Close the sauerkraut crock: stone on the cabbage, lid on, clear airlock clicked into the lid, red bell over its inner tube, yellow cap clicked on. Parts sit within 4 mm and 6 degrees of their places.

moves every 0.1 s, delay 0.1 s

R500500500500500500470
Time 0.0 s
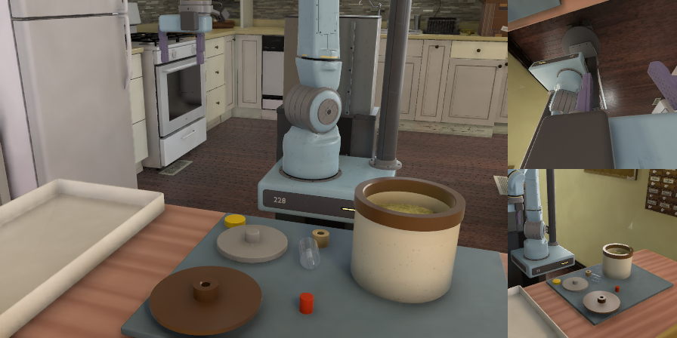C519 R470536512501600500405501533072e537466556

R502503497
R504507492500499500500
R508514483500498500500
R513522474500497500500
R517528468500497500500
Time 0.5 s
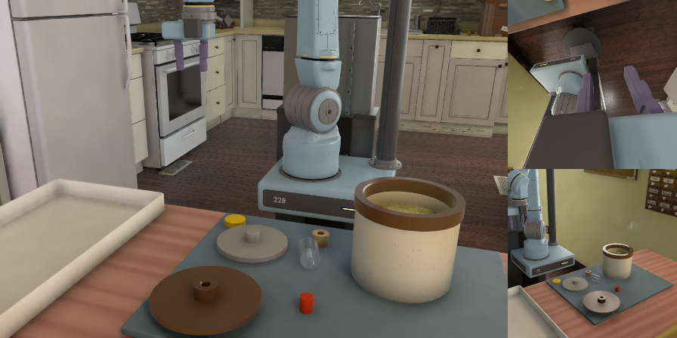C519 R473540507501600500405501531042e536466555

R518530465500497500500
R518531464500496500500
R518530465500496500500
R519530464500497500500
R519530464500497500500
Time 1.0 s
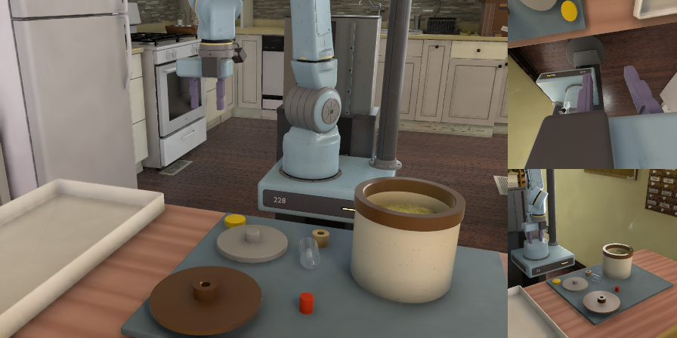C519 R483557488501600501403501524042e529467546

R518530465500496500500
R518531464499496500500
R518530464499496500500
R519530465500496500500
R518529465500497500500
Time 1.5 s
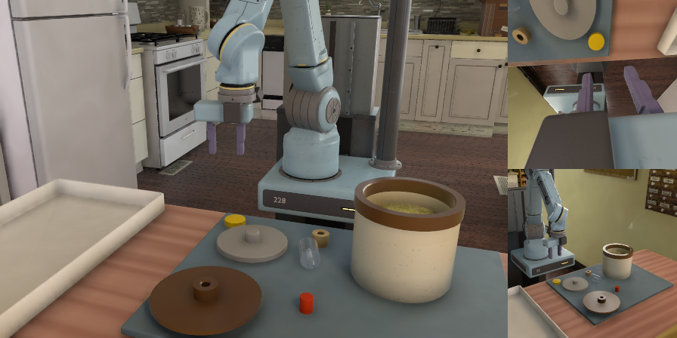C519 R494574468501600501401501517042e519472530

R517529465500497500500
R517530467500497500500
R515532470499497500500
R511529479499497500500
R505522491500498500500
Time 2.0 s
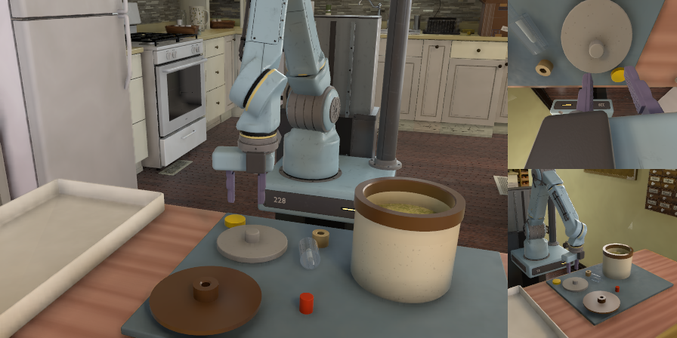C519 R503591450501600501401501511042e513481509

R501512498500499500500
hold
hold
R500501500
R500506500
R500513501
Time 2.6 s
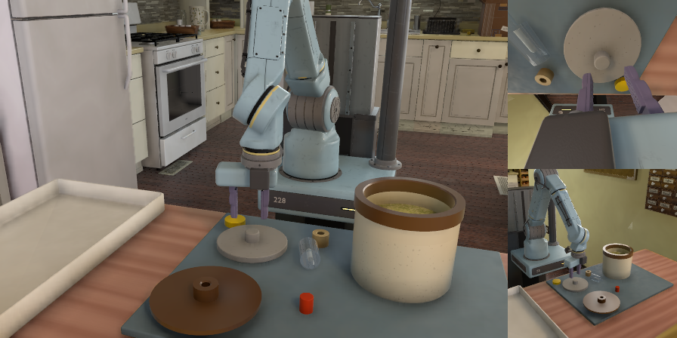C519 R503596449501600501400501510042e512485504

R500518502
R500520501
R499519501
R498514500
R499508501
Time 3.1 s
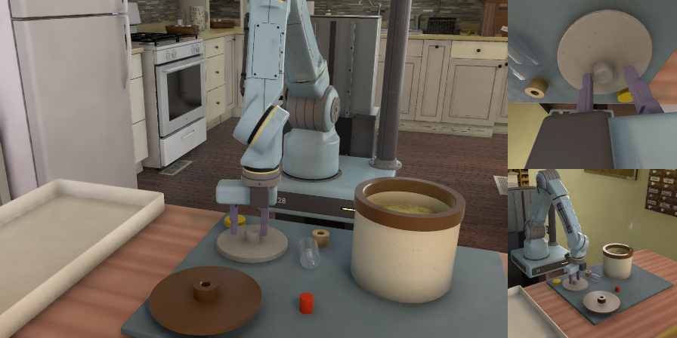C519 R503605450501600501400501510042e510489499

R500502500
hold
R500500500500500500460
R500500500500500500460
R500500500500500500461
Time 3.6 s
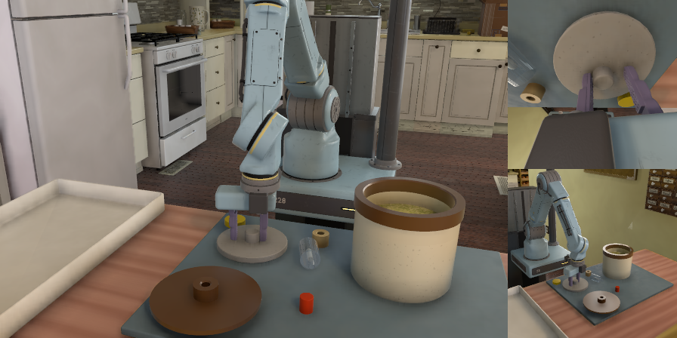C519 R503607450501600501400501510038e510490498

hold
hold
hold
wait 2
R500491500
R501481499
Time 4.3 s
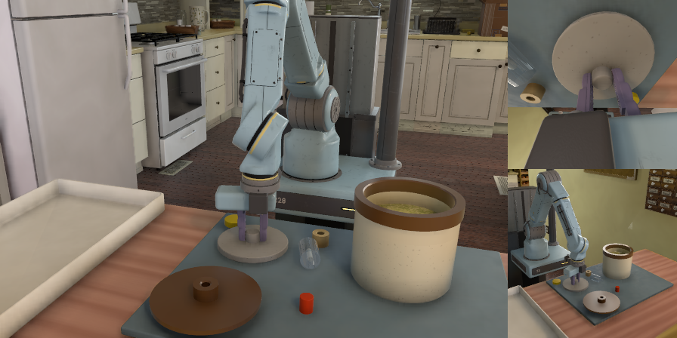C519 R503607450501600501400501510026e510490498

R508467497500498500500
R517456493500497500500
R523452491500496500500
R526452489500496500500
R528454488500496500500
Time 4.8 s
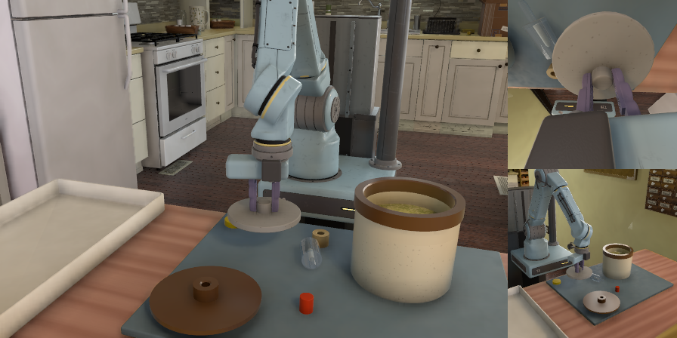C519 R509589447501600501400501506026e516482507

R529454488500495500500
R532458487500495500500
R537463484500495500500
R543472482500495500500
R546481480500495500500
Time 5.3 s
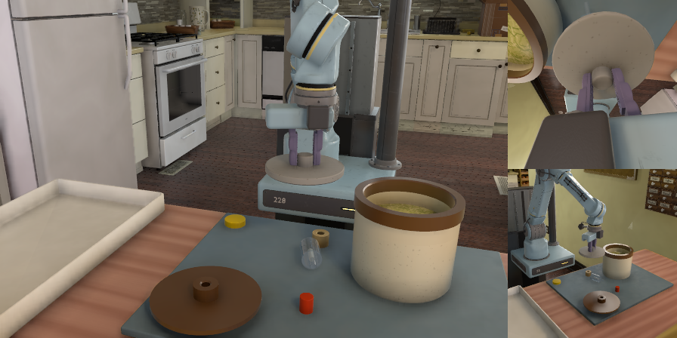C519 R527566440501600502400501497026e525477512

R549493479500495500500
R548503479500495500500
R548510480499495500500
R543514482499496500500
R532511486500497500500
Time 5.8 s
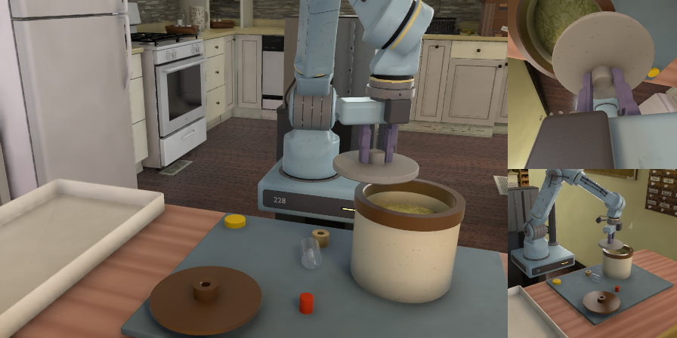C519 R553563429501600502401501487026e534482502

R520507491
R509503496
hold
hold
R500499501
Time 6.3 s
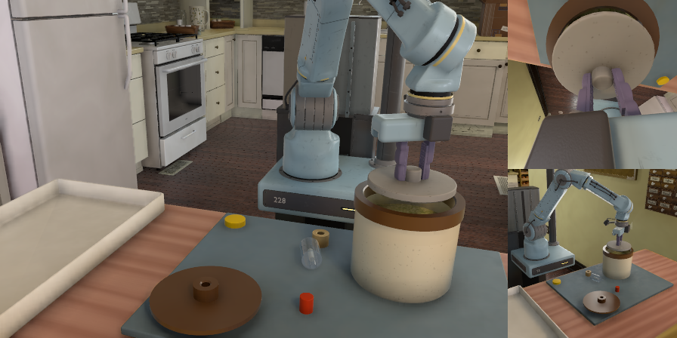C519 R563568424501600502401501484026e538486496

hold
R500502501
R500507501
R500514501
R500519501
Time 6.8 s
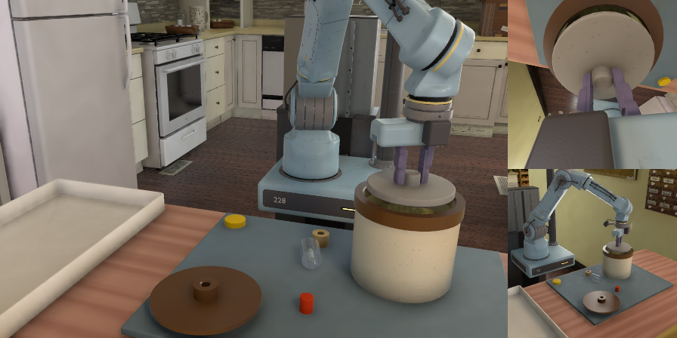C519 R564570425501600502401501485026e538486496

R500522501
R500522500
R500518500
R500511500
R499505501
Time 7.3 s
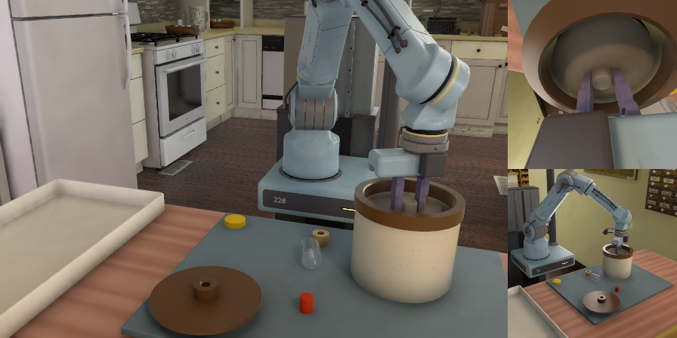C519 R564582425501600502401501484026e538490491

hold
hold
R500501500500500500500
hold
R500499500
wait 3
R500500500500500500514
hold
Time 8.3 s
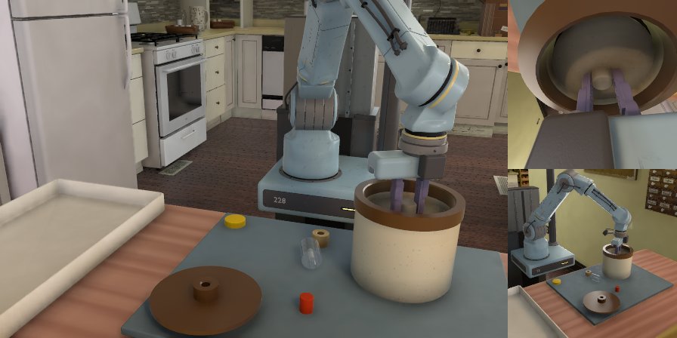C519 R564582425501600502401501484027e538490491

hold
hold
R500497500
R501491500
R499480500500500500511
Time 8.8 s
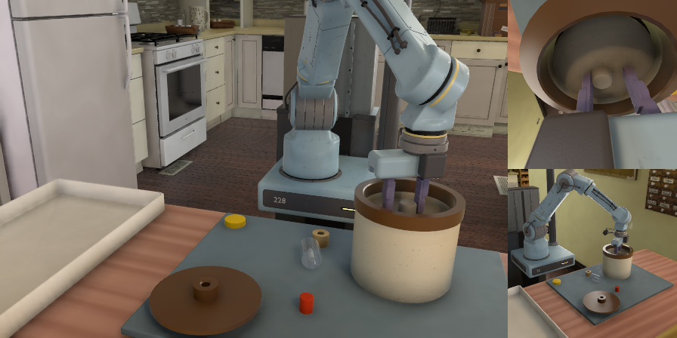C519 R564581425501600502401501485040e538490491

R492466497500501500500
R481459494500502500500
R467465490500503500500
R455475486500504500500
R449485483500504500500
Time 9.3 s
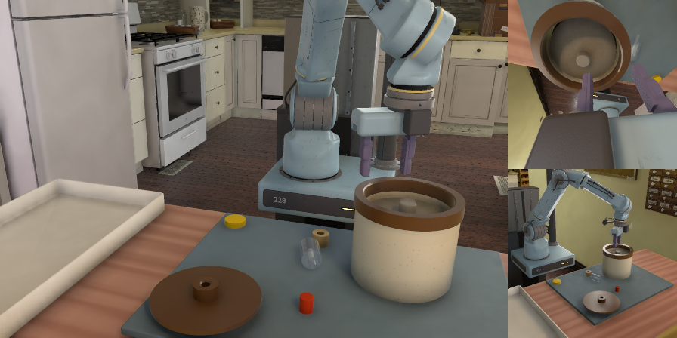C519 R553563421501600501401501488051e535486497

R450497484500504500500
R451511484500504500500
R451521485500505500500
R454526485500504500500
R454528485500504500500
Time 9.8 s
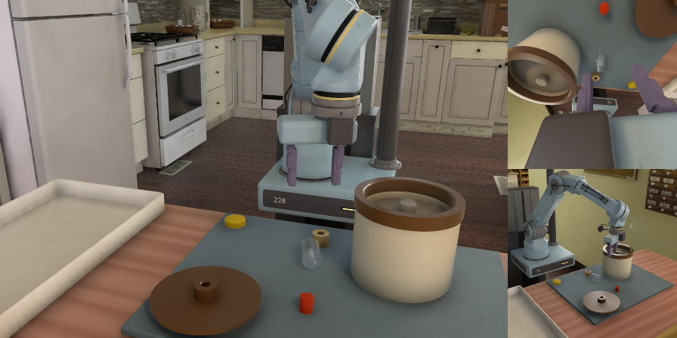C519 R525567413501600501400501496051e524491492

R455528485500504500500
R455529485500504500500
R454529485500504501500
R455530486500504501500
R459530487500504500500
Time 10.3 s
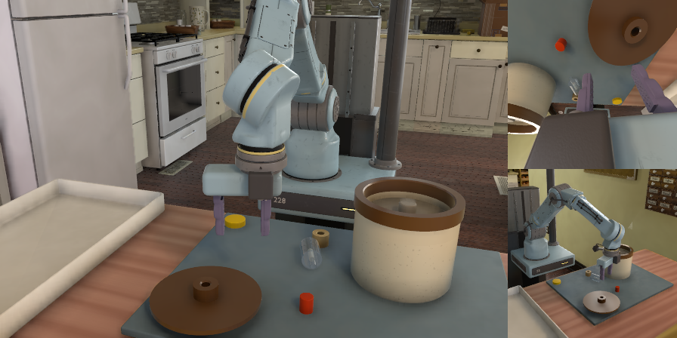C519 R500583404501600502400501504051e512504482

R466529489500504500500
R481525494499503500500
R494518498
R499508499
hold
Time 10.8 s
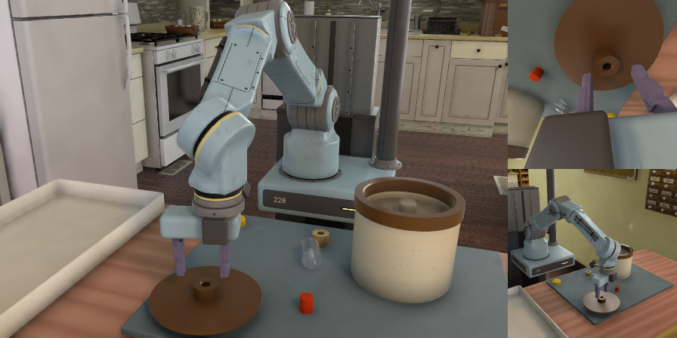C519 R488596401502600501400501509051e505516475

hold
R500500501
hold
R500500500
R500502500
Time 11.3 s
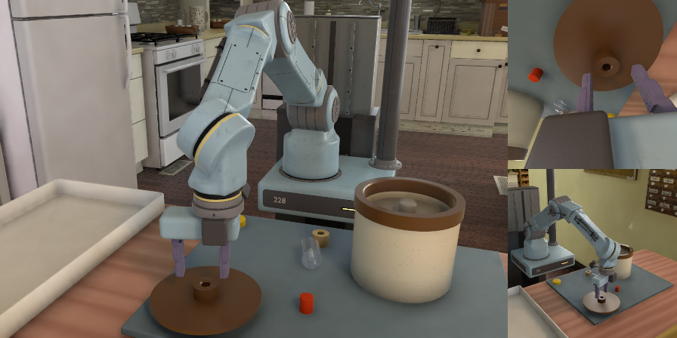C519 R488596401501600501400501509051e504516475

R500506501
R500510501501501500500
R499514501
R498515500
R498513500
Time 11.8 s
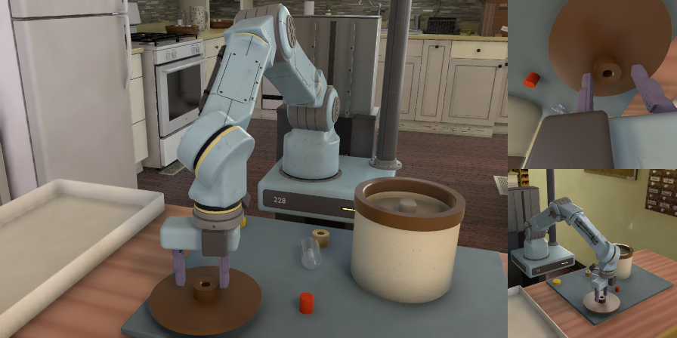C519 R488601401501600502400501509051e504518475

R499509500
hold
hold
R500500500500500500460
R500500500500500500460
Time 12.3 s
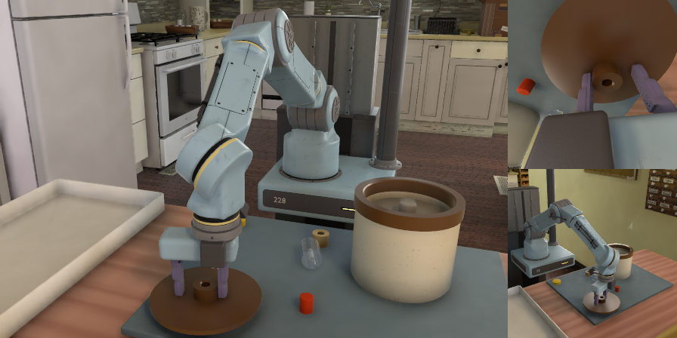C519 R488604401501600502400501509051e503520474

R500500500500500500460
R500500500500500500463
hold
hold
R500492500
R502483501
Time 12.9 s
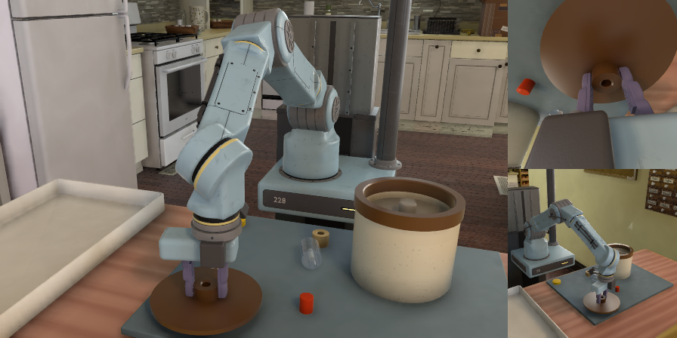C519 R487605401501600502400501509035e503520474

R511470503499498501500
R521460506500497501500
R530456509500497500500e514470516
R533459511500496500500
R534461511500496500500
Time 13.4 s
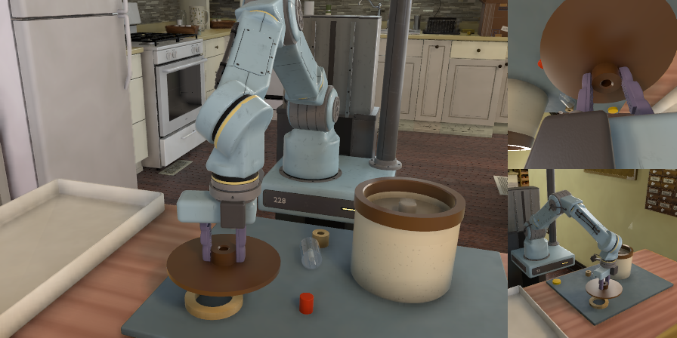C519 R496589404501600502400501506035e508509479

R537461511500496500500
R539465512500496501500
R542468513500495501500
R545474513500495500500
R546480514500496500500
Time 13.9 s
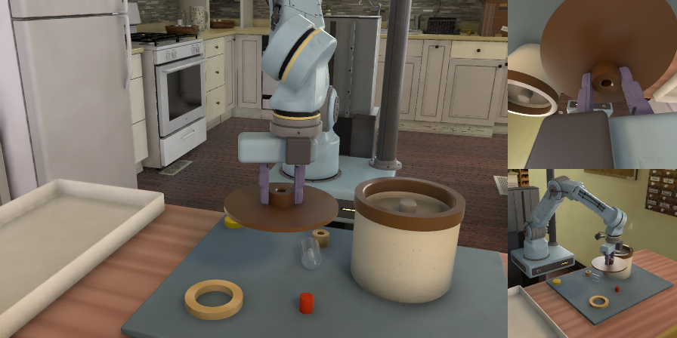C519 R517570410501600502400501498035e519495488

R548487515500496500500
R550492516500495500500
R550499515500495500500
R549504515500496500500
R548506515500496500500
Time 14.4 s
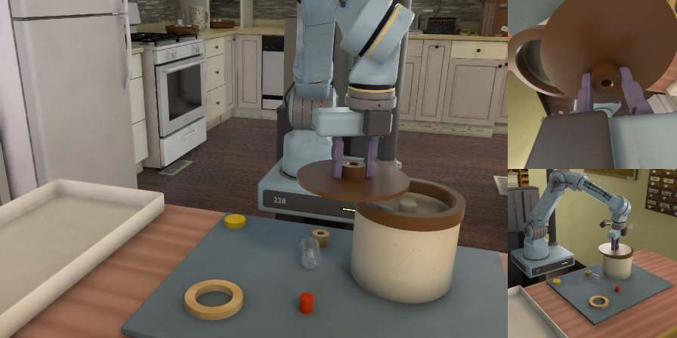C519 R543564418501600502401501489035e530487495

R545505514500497500500
R533504510500497500500
R521502506
R509500503
hold
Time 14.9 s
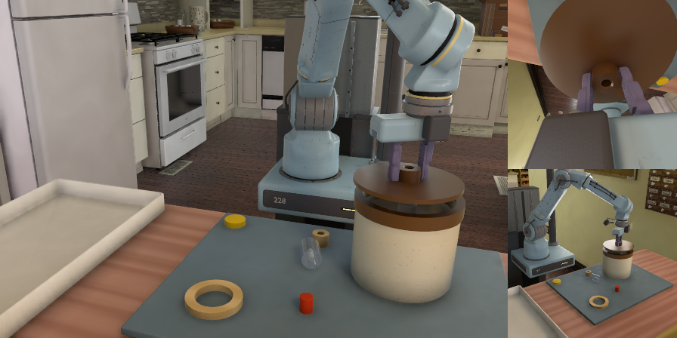C519 R564568424501600502401501484035e539486496

hold
hold
R499503500500500501500
R499507500
R500509500
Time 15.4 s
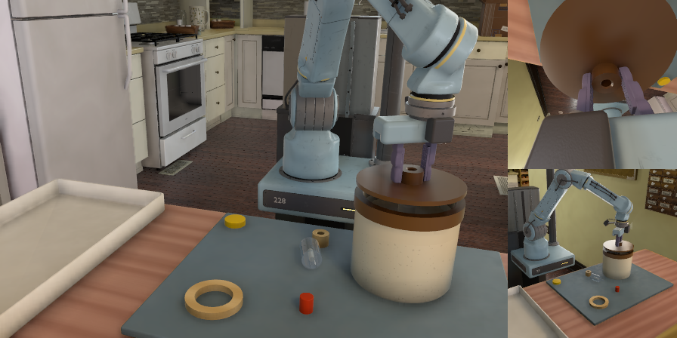C519 R564569425501600502401501484035e539486496

R500507500
R500505500
R500504501
R500502501
hold
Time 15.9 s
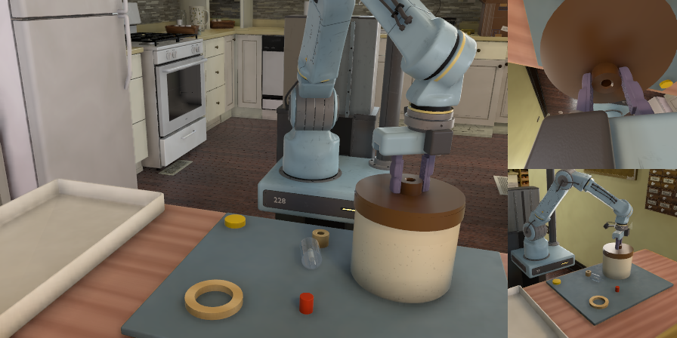C519 R564573425501600502401501484035e539487495

hold
R500498500
hold
hold
hold
R500500500500500500514
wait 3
R500498500
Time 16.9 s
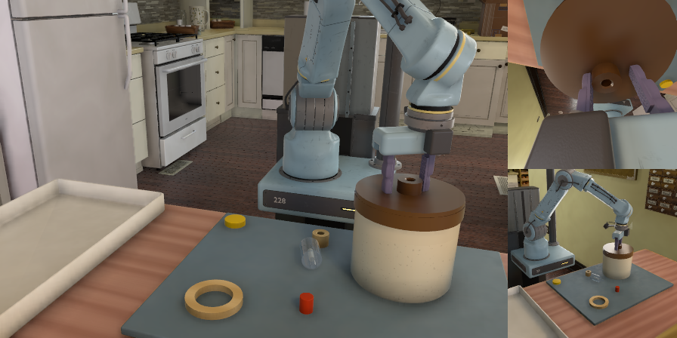C519 R564573425501600502401501484049e539487495

R502491500
R500484501500498499500
R495482504499493498500
R487484505497488497500
R483490506496484496500
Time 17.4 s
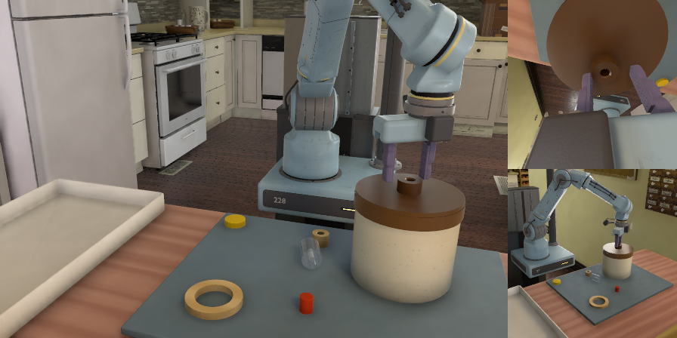C519 R564567425502600501402502479049e538485497

R480495506496482496500
R479497506496482496500
R478497507496482495500
R478497506496482495500
R479497506496482495500
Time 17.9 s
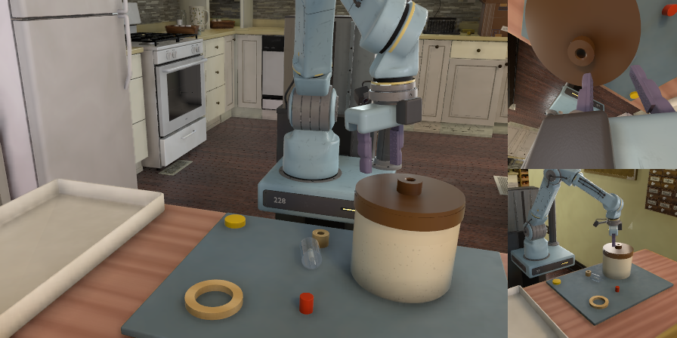C519 R553563429511599495415507448049e529481505

R479497507496482495500
R478496507496482496500
R479496506496482496500
R479497507496482495500
R479497507497483495500
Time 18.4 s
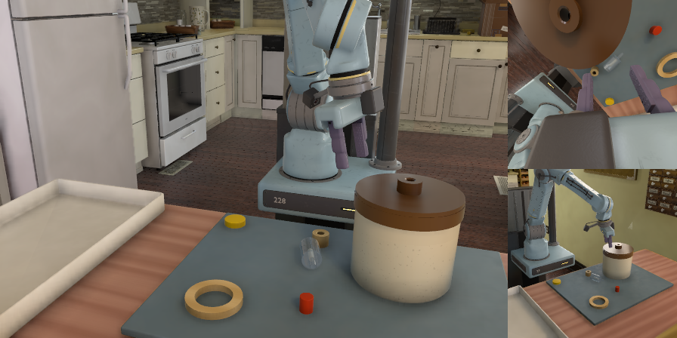C519 R541561432522597493438508422049e519479511

R479497507497482495500
R479498506496482495500
R480498506496482495500
R482499506496482496500
R483502506496482495500
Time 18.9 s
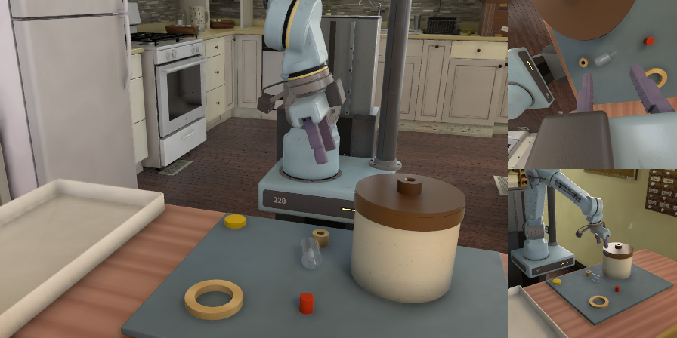C519 R530560436533594495469506405049e508480515

R485504505496482495500e476509501
R487505504496483496500
R489507504496483497500
R491508503495484500500
R492508502492485505500
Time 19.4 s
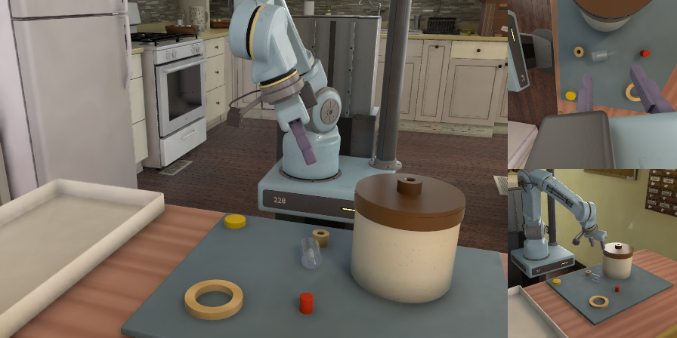C519 R522562439541591500502499400049e497485515

R494508501491486509500
R495509500490487510500
R495510499490487510500
R496510500490487509500
R497511499490487509500
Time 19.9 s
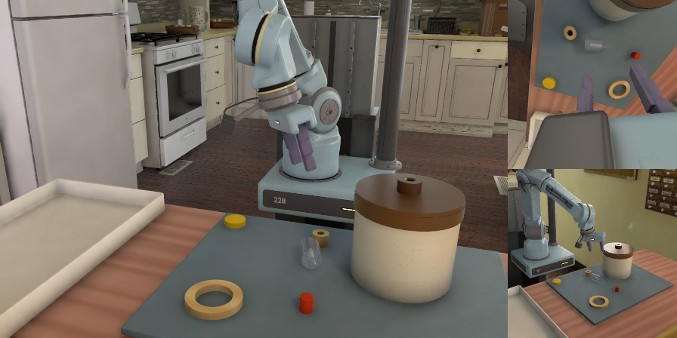C519 R518567439529596494530485406049e497484517

R497511499490487510500
R498512499490487510500
R500513498490487510500
R500513497490487510500
R501513497490487509500
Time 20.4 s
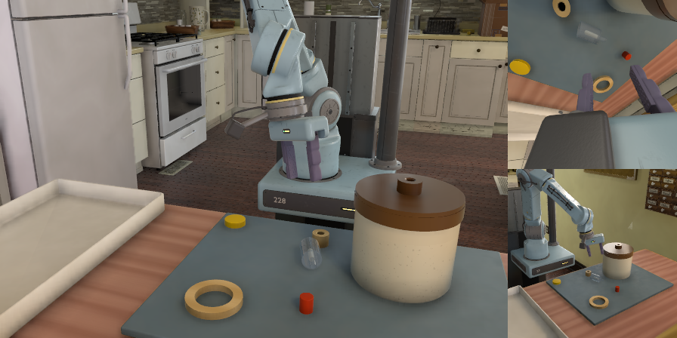C519 R517573438514597480556476421049e500482519

R501514498490487509500
R501514498490488510500
R502514497490487510500
R501514497490487510500
R501513497491488509500
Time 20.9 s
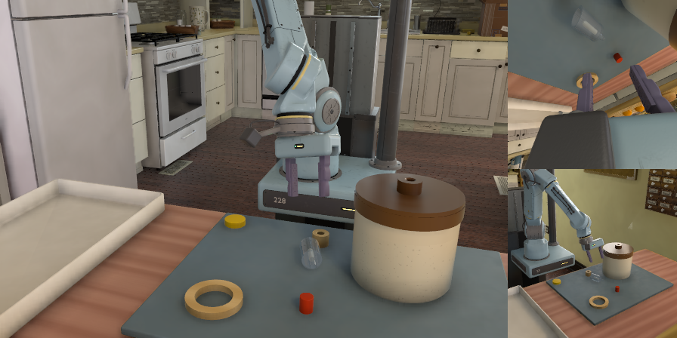C519 R518581437503593464578475442049e505480517

R502509498493491506500
R501506499495493505500
R500506499496494505500
R502506499495495504500
R501506499496495503500
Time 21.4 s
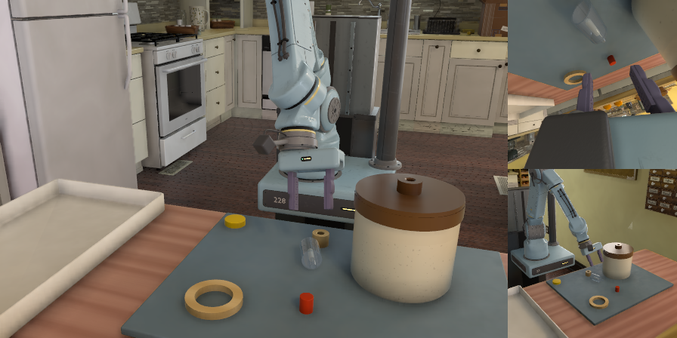C519 R518587436499588453589480460049e515479513

R501504499497495503500
R499504500497497503500
R501503500497497503500
R501503499497496503500
R499504499497496503500
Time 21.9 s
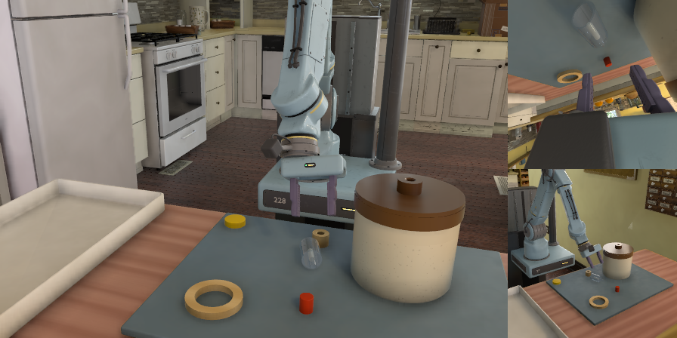C519 R519589436498585447593483469049e531478509

R501506499496495504500
R501510499493491506500
R501513498491488508500
R501514497490488509500
R500512498491489509500
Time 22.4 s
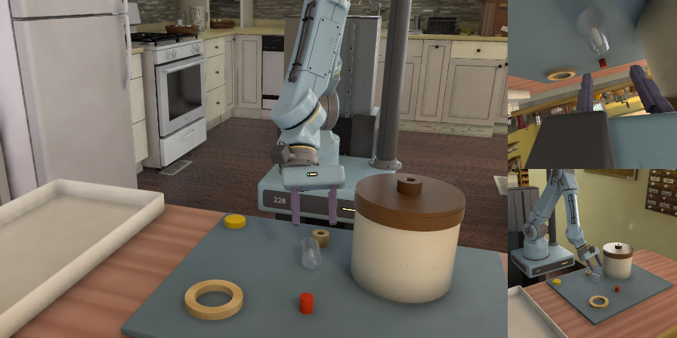C519 R519594435498578437598490484049e543482502

R500508499494492507500e514513485
R500504500496495504500
hold
hold
hold
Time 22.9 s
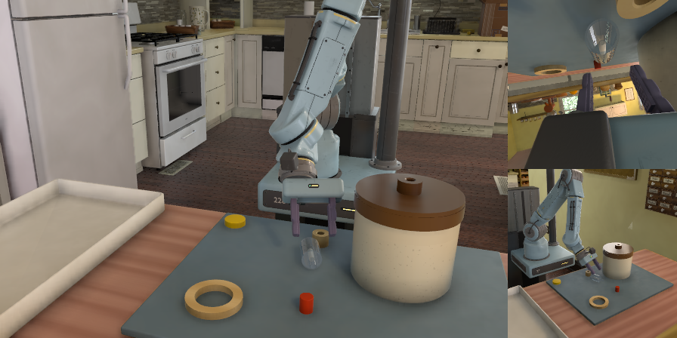C519 R519597434499571429600499498049e549488495

R500507499
R499514499
R500518499
R501519500499500500500
R501517500
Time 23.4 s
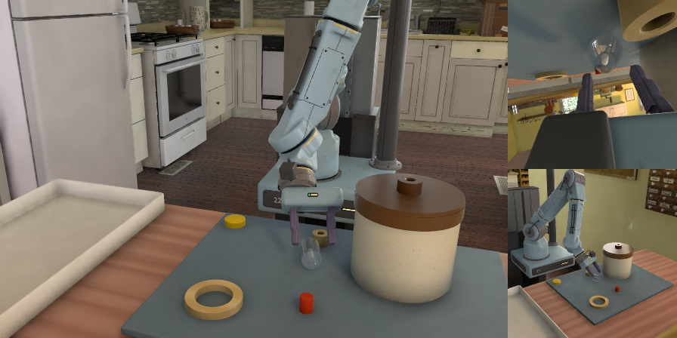C519 R519602434499571430600499498049e549492490

R501514500
R501508501
hold
hold
R500500500500500500460
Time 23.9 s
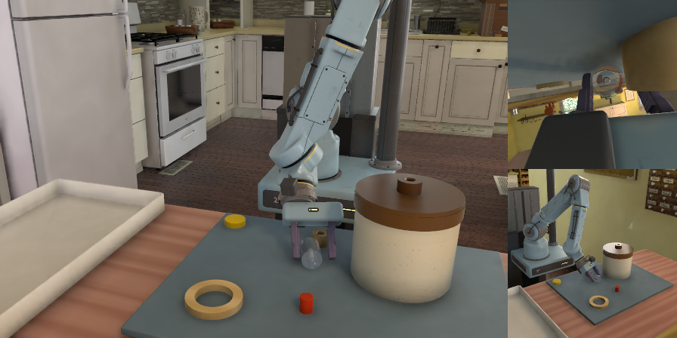C519 R520608434499570429600499498049e550497484

R500500500500500500460
R500500500500500500460
R500500500500500500462
hold
hold
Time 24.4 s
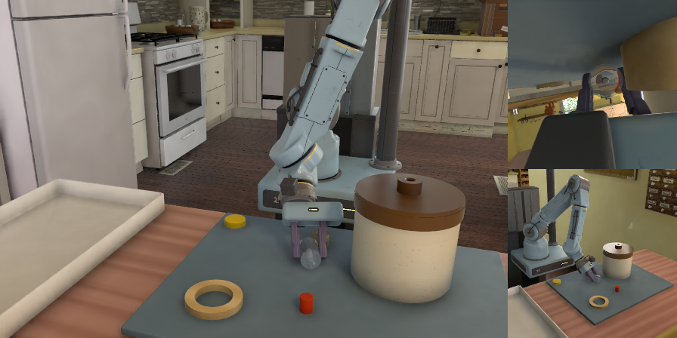C519 R520608434499570429600499498033e550497484

hold
hold
R500495500502502499500
R499489500504505498500
R498481502507509496500
R497475503509512495500
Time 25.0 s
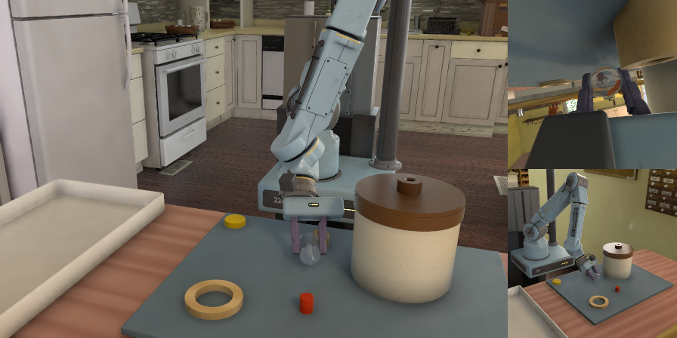C519 R519605434497573432600497492033e550494487

R494471504510513494500
R492472504510513494500
R493479504508510496500
R496487502505507498500
R497491501504505498500
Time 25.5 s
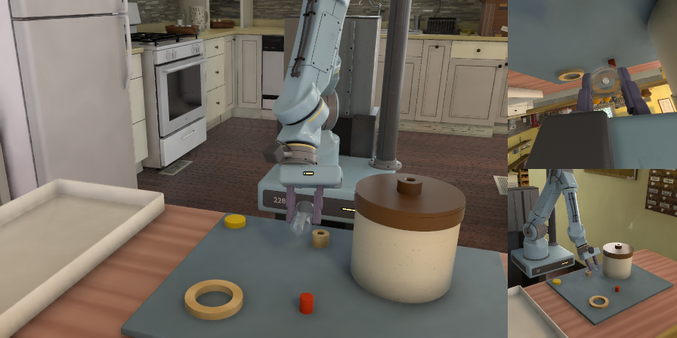C519 R517592436491584446595491470033e541481504

R497491502503504498500
R496491502503504498500
R498491501503505498500
R496490502504505498500
R497488502504505498500
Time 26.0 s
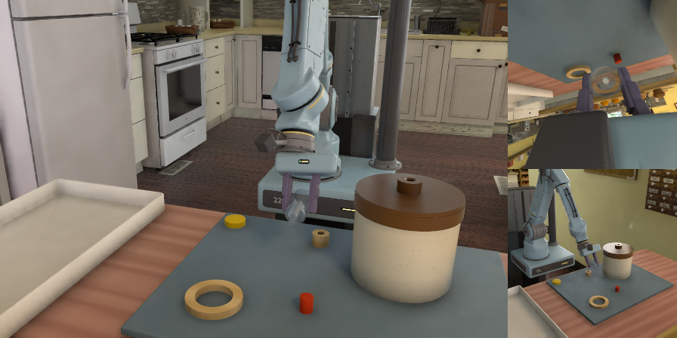C519 R515587437490587452591489461033e528477511

R496486502504506498500
R497487503505506497500
R497486502506507497500
R494480503508511496500
R494474505509513495500
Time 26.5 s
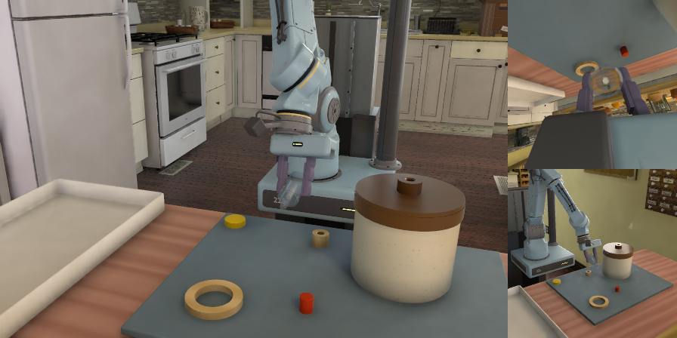C519 R513579438489592463585489448033e517476518

R495472505510514494500
R497473504511514493500
R500476503511514493500
R502478503511515494500
R505480502511515494500
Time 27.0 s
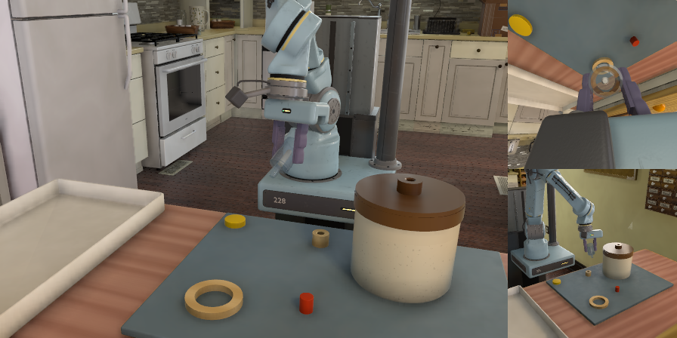C519 R511564441494598484567492426033e515475522

R507482501510515494500
R509485500508514493500
R512487499506514491500
R514490498504515489500
R516492496502515488500
